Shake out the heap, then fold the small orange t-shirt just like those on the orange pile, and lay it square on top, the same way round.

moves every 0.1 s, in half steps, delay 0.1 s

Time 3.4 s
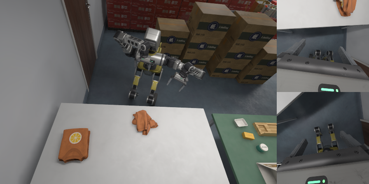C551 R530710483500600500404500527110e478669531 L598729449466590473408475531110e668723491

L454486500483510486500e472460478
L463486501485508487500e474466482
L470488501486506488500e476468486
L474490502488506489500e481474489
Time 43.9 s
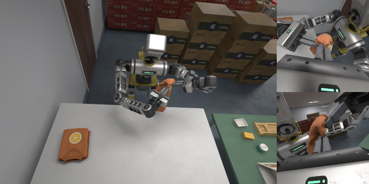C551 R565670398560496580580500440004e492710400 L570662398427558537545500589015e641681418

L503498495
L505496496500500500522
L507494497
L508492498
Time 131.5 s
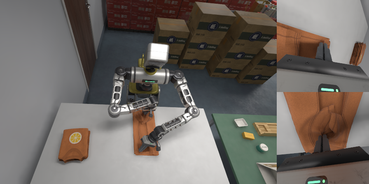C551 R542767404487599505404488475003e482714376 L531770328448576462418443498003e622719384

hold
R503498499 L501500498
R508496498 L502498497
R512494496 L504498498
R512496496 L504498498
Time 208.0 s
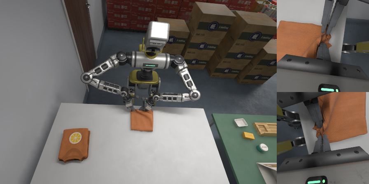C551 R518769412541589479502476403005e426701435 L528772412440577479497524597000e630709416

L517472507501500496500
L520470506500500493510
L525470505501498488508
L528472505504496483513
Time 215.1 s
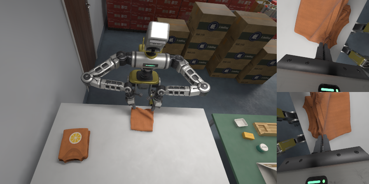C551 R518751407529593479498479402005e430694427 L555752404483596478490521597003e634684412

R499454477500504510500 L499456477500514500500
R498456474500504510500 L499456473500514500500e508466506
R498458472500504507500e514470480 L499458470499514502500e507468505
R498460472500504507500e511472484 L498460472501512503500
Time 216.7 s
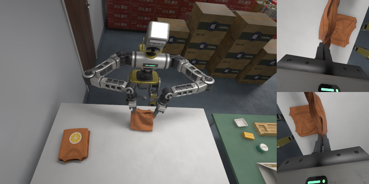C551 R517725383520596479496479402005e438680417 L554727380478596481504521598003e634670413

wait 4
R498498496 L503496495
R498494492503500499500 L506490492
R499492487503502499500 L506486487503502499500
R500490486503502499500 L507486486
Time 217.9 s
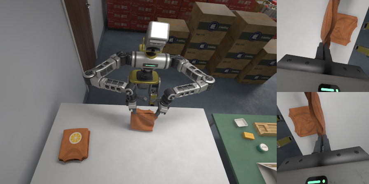C551 R517723379520596480495481402005e439679416 L556723376478596482505519598003e635669413

R499496494 L502496494
hold
hold
hold
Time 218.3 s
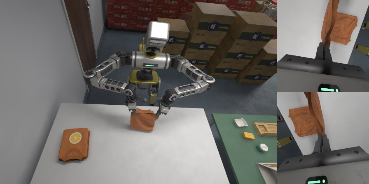C551 R517722378520596482494482402005e440679416 L557722375478596484506518598003e635669413

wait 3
R503504514 L500504514
R504510529502500501500 L501510530
R503514541 L503516541502500501500
R502518546 L502518546e511500508
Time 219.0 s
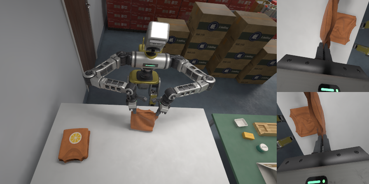C551 R517723381520596482494483402005e439679416 L557723378478596484506518598003e636669414

R503522548 L501522547e511498508
R505524549 L501522547
R504526547 L502526546
R505528542e491504506 L504528544
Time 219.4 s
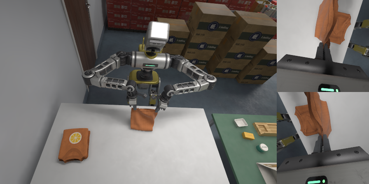C551 R518727391520596482494483402005e437681418 L557728388478596484506518598003e639669415

R503530541 L503532541
R504532539 L503534538
R503536538 L502536536
R502538536 L502538536
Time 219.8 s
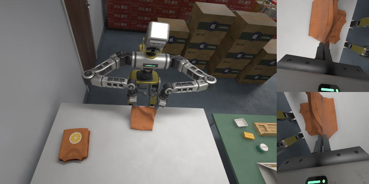C551 R519734400520596482494483402005e436683419 L558734397478596484506517598003e641673416

R503542534 L500540534
R502544533497500501500 L500544532498500499500
R501546530 L502546528497500501500
R502546528497500501500 L501546527497500501500
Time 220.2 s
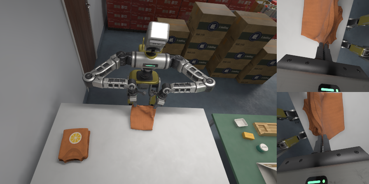C551 R519743407519596481494482402005e436688419 L558743405478596484506518598003e641677416

R502544526497500501500e503516499 L501544523497500501500e495522497
R501542523497500501500e502528504 L501542520497500501500
R501540516497500501500e501532506 L501540516497500501500
R501540513497500501500e504530505 L502538511
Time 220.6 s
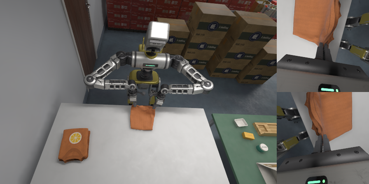C551 R519752413519596479494480402005e437694420 L558753410478596482505520598003e640683416

R500538510e502522504 L502538508497500501500
R500536510497500501500 L500538510
R502534508 L500532507497500501500
R503530507498500499500 L501528506
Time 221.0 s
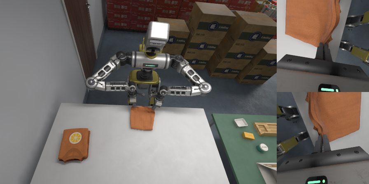C551 R520761416519596477495478403005e438699421 L558761412477595480505522597003e639689416

R501524506498500499500 L499524504498502499500
R499518504497500501500 L499518504497502498500
L501508503497500501500
R500502500 L500502500
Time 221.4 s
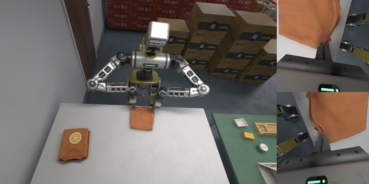C551 R520766417519595476495477403005e438703422 L558767413478595478506524597003e638693416

L501500498500500500500
hold
hold
hold
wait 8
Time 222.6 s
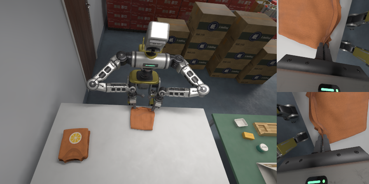C551 R520767417519595476495476403005e439703422 L558767413478595478506524597003e639693416

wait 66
R501486496 L499486497
R501472491501502498500 L499472494503500499500
R499460487503502499500 L500460490
R499454484503500499500 L499454487504500498500
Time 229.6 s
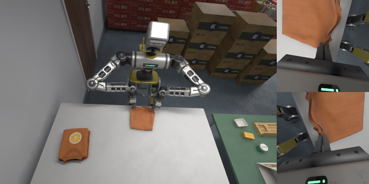C551 R520763416519595476494477403005e438702421 L558763412478595479505523597003e639691416

R498450482 L499450484
R498450479503500499500 L498450482503500499500
R498450474 L500450478503500499500e504460501
R499450473503500499500e499478497 L499450473503500499500e503458502
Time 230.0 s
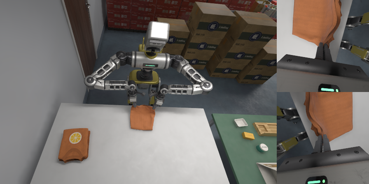C551 R520752412520596478494479402005e437695420 L558752409479596481505521598003e640684415

R499448470503500499500e496462495 L497448469503502499500
R497448466503500499500 L497448466504500501500
R496450461503500499500 L498448464
R497454459503502499500 L497454462503500499500
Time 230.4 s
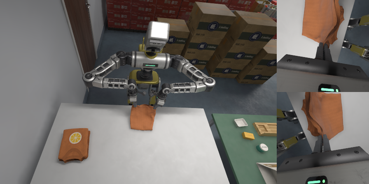C551 R519741405520596480494481402005e436687419 L558741402478596483505518598003e640675416

R496456456503502499500 L496458456
R497460452503500499500 L497460452503500499500
R498462447503500499500 L497462449503500499500
R496466446503500499500 L495464448503500499500
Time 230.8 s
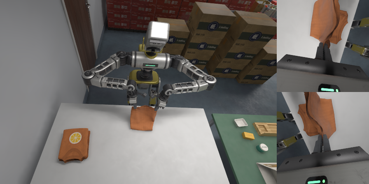C551 R519731395520596483494484402005e437682419 L557731392479597485505516599003e639671416

R496472453 L496472453503500499500
R498480464502500501500 L498480464
R499488480 L499488480502500501500
hold
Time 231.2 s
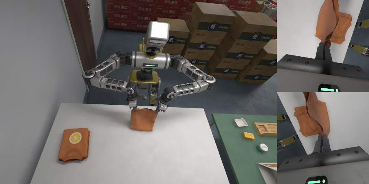C551 R518726386520597485494486401005e439680417 L556726383479597487506514599003e636669414

hold
hold
hold
hold
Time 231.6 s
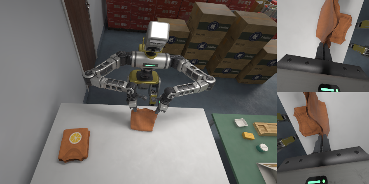C551 R518726385520597484494485401005e439680417 L556726383479597488505514599003e636669414

B505500500
B518500500
B534500500
R500504493503500499500 B545500500
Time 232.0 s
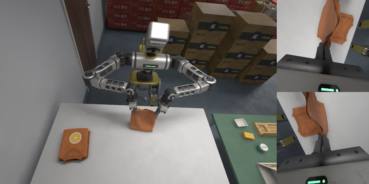C551 R518725381520597484494485401005e439680414 L557725379479597487505514599003e636669411

B548500500
B542500500
R501498503 B528500500
B511500500
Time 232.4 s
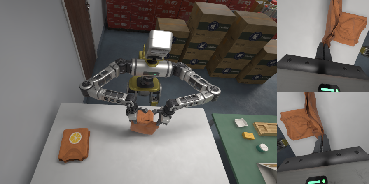C551 R519726361520597485494486401005e439680394 L557726359479597488505513599003e637669392

hold
hold
hold
hold
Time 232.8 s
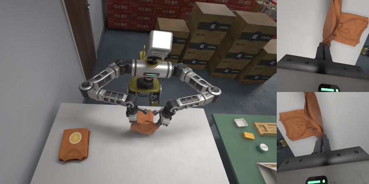C551 R519726361520597485494486401005e440680392 L557726358479597487505514599003e637669389

hold
hold
hold
hold
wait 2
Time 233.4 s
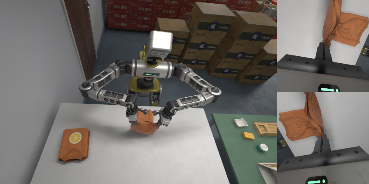C551 R519726360520597485494486401005e440680392 L557726358479597488505514599003e637669389

R496502481 L495502479
R492504458503500499500 L492504458503500499500
R488510443 L489508442
R487512438503500499500 L488510436503500499500
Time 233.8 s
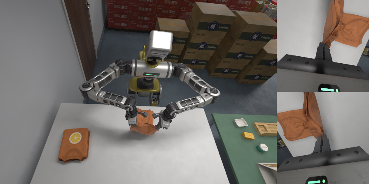C551 R518726355520597486494487401005e440680391 L556726352479597489505512599003e635670388

R491514440503500499500 L489510439
R493516444 L491512443502502501500
R494520449502500501500 L493518447502500501500
R496524453 L495524451e472512488
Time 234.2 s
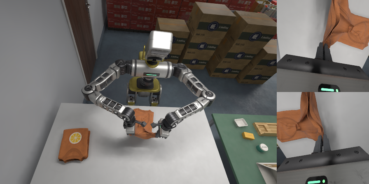C551 R516730342521597488494489401005e444682388 L554729339479597491506510599003e627673383

R496532456 L496530456500500500500e469510488
R497538459500502500500e517512490 L497536459
R496542463 L497542462
R498540464 L499544463500500500500
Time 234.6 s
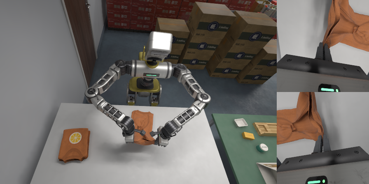C551 R515737333520597489494491401005e448685385 L553736329479597492506510599003e621676381

R499546470500500500500 L498548467
R498546474 L499546470501500498500
R499548477501500498500 L498548474
R499552480 L499552477502500501500
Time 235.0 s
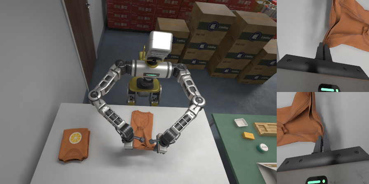C551 R515747326520597490494491401005e453689384 L553746322479598493506509599003e614682379

R499554480502500501500 L498558479
R498556482 L499560480
R500556486 L500558483
R499552487 L499552484501500498500
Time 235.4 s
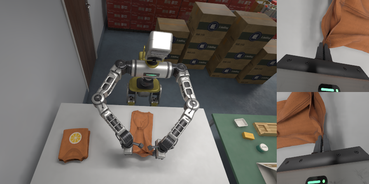C551 R514759322520598491494492400005e457695382 L553759318478597494506508600003e608690378

R500542490501500498500 L498544489
R499532494 L498534492
R499516497 L501518496
hold
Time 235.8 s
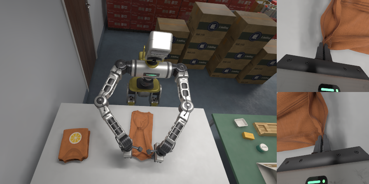C551 R514767321521597492494493400005e461700382 L553767316479598494506507600003e601696379

R500500500 L500500500
hold
hold
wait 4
R499506502499500502500 L502508501
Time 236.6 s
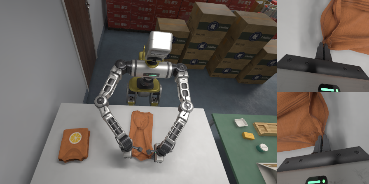C551 R514768320521597492494493400005e461700382 L553768316479598494506507600003e600697379

R497512501497500501500e500500500 L503514499497500501500
R496514499497502501500e500500500 L501514498496500502500
R497510498494502501510e497500501 L501510498496500502510
R498508496494500501505 L502506497496500499506
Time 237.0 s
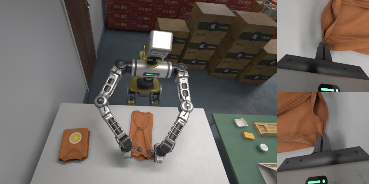C551 R514770320520597490494491401005e461700382 L553770316478597492506509599003e601697379

R499502494496500499506 L502502494496500499515
R498498492496500499500 L498500492494500501500
R500498490494500501517 L498498492494500501518
R500498490 L500498490
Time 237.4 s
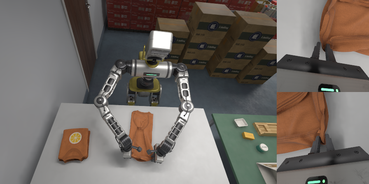C551 R513770319520597486494487401028e460700383 L553770314478597488506513599028e602698379

R501498488496500499500 L499498487496500499500
R500498483493500500500 L497498483493500500500
R499498480492500502500 L498498482492500502500
R499496477492500502500 L499498477492500502500
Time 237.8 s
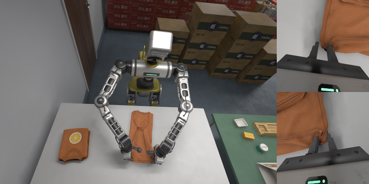C551 R514770316520596482494483402028e461700382 L553770311478596484506517598028e601698379

R499496477490500500500 L499498477490500500500
R499496480490500500500 L498496482490500500500
R497496486492500502500 L499496487492500502503
R497490493496500499500 L501488491496500502503
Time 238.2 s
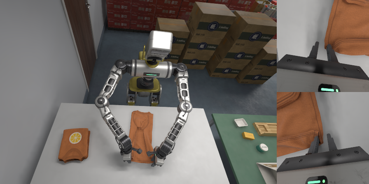C551 R513769312519595475494476403028e462700382 L553769307477595478506524597028e599698379

R497482501501500496504 L503482499501500503504
R495472504503498495500 L505472506502502504500
R495466504503498495500 L509466508504502505505e528476495
R497462505503498495500 L509460508504500505500
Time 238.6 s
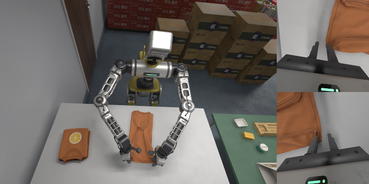C551 R512764311521595476494476403032e460699382 L553765307475594478506524597032e603697379

R495462507503500495503 L509460508505500503500
R495464507503500495500 L508466510505502503500
R497472505503498495500 L504472508504502505500
R499486504 L504486505
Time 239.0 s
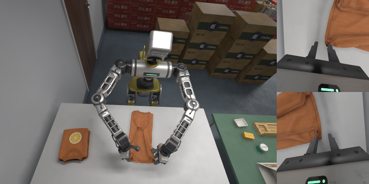C551 R512756313525594478494479402035e456696383 L555757309472594481506521598033e608692379

R499496502 L501496503502500501503
hold
hold
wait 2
L500500500502484501500
